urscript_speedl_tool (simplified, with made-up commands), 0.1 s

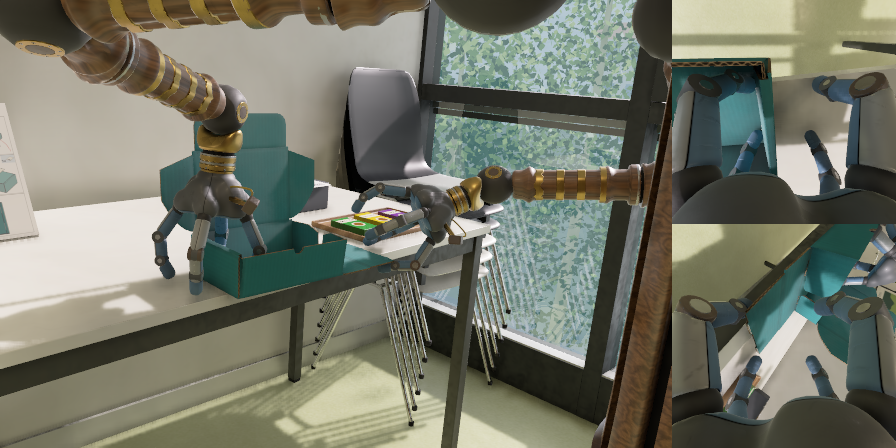R 97 344 1275, -90 43 -13, -44 -83 33, 115, tips 0 -67 179, 68 0 179, 0 68 179, -68 0 178. L -201 363 1032, -7 100 -6, -6 -7 -100, 109, tips 0 65 179, 64 0 179, 1 -64 179, -64 0 179. Base. Camera 1128, 2 24 97, 100 -6 0

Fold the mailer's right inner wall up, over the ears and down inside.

right: speedl(in_tool([-0.003, 0.001, 0.004, 0.00, 0.00, 0.00]), a=5)
right: rq_move(104)
right: set_thumb([0.000, 0.000, 0.000])
right: set_index([0.000, 0.000, 0.000])
right: set_middle([0.000, 0.000, 0.000])
right: set_ring([0.000, 0.000, 0.000])
left: speedl(in_tool([0.000, 0.000, 0.000, 0.00, 0.00, 0.00]), a=5)
left: rq_move(113)
left: set_thumb([0.000, 0.000, 0.000])
left: set_index([0.000, 0.000, 0.000])
left: set_middle([-0.005, -0.014, 0.000])
left: set_ring([0.000, 0.000, 0.000])
set_base([0.000, 0.000, 0.00])
